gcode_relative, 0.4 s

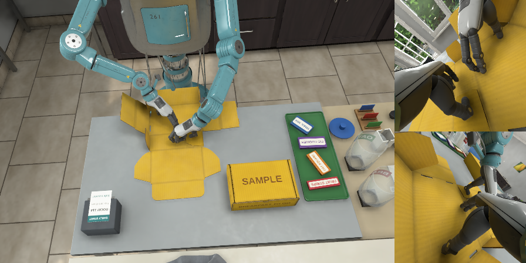R 476 -28 795, 3 2 -100, 73 68 3, 96, tips 15 -12 122, 21 104 124, 4 104 125. L 580 38 791, 3 -10 -99, -29 95 -10, 31, tips 17 -15 107, 16 -77 108, 6 -44 75. Base. Camera 1278 121 1950, -54 -2 -84, 5 100 -5

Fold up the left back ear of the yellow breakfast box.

T1 G91 G1 X0.0 Y0.0 Z0.0 A0.0 B0.0 C0.0 S85.9
T1 M100 (middle) 0.7 1.2 0.4
T2 G91 G1 X-0.1 Y13.0 Z21.5 A0.3 B-0.2 C0.1 S28.5
T2 M100 (thumb) -1.9 -1.8 -1.1
